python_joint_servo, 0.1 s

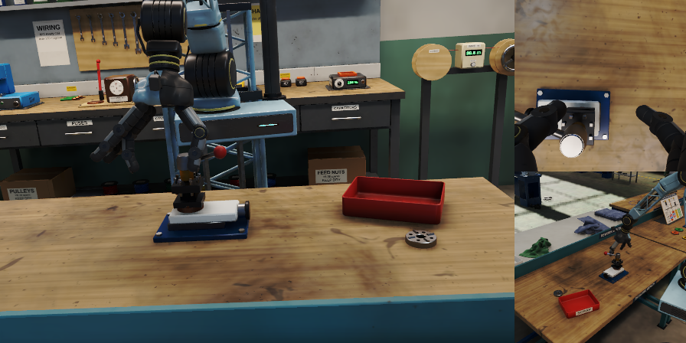R joints 17 12 6 128 -9 22 96, 614 -127 163, 31 -10 -95, -18 -98 5, 95, tips 0 -58 176, 30 123 159, 0 60 178, -30 123 159. Torso joints 491. Base. Camera 1552 -53 410, -95 11 -29, 13 99 -6
arm.servo_j([0.297, 0.216, 0.097, 2.226, -0.153, 0.376, 1.669])
arm.gripper.move(0.095)
arm.move_thumb(0.000, -0.058, 0.176)
arm.move_index(0.030, 0.123, 0.159)
arm.move_middle(0.000, 0.060, 0.178)
arm.move_ring(-0.030, 0.123, 0.159)
torso.move(0.491)
base.move(0.000, 0.000, 0.000)

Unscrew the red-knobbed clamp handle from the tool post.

arm.servo_j([0.231, 0.144, 0.073, 2.330, -0.189, 0.343, 1.751])
arm.gripper.move(0.099)
arm.move_thumb(0.000, -0.061, 0.176)
arm.move_index(0.030, 0.125, 0.156)
arm.move_ring(-0.030, 0.125, 0.156)
